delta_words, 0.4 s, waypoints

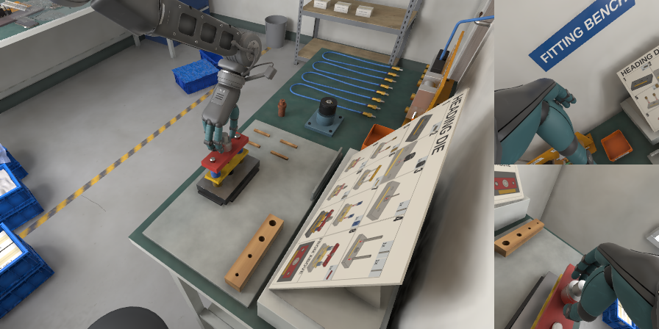R -70 500 540, -1 100 -1, -55 -1 -84, 44, tips 15 17 124, 23 76 126, 6 76 125, -10 41 65. L 320 161 683, 0 100 0, -83 0 56, 96, tips 15 12 123, 21 -106 124, 4 -106 125, -13 -107 122. Camera 658, -2 74 67, 100 3 0

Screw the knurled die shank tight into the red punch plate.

R down 1 away 1 ccw 41 open 1t500500500i500500500m500500500r500500500 L right 0
